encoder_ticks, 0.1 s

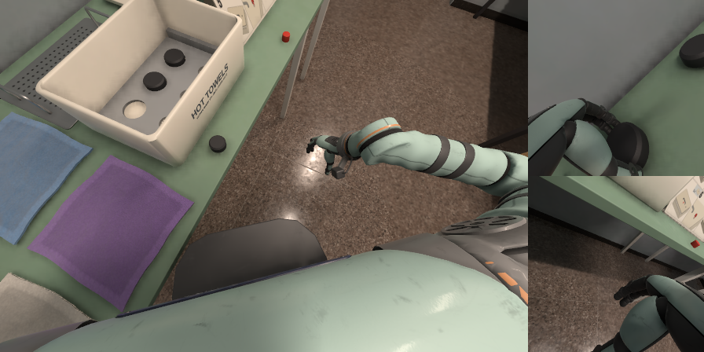R joints 16 74 -27 144 65 -83 76, 345 -240 751, -20 0 -98, 95 26 -19, 73, tips 12 -3 104, 18 82 105, 3 82 106. L joints 8 69 27 64 66 -77 51, 403 774 803, -1 0 -100, -52 -86 0, 52, tips 13 -7 105, 18 -72 106, 3 -72 105. Torso joints 155. Base. Camera 179 -14 1237, 29 -12 -95, -22 -97 6
2227,2888,1743,3689,2791,1098,2917,73,12,-3,104,18,82,105,3,82,106,2143,2831,2356,2775,2793,1175,2633,52,13,-7,105,18,-72,106,3,-72,105,155,0,0,2048

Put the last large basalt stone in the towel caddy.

2225,2888,1742,3689,2788,1100,2916,73,13,-4,104,18,82,105,3,82,106,2153,2814,2392,2787,2776,1137,2628,37,14,-20,104,18,-64,105,3,-67,104,156,0,0,2048
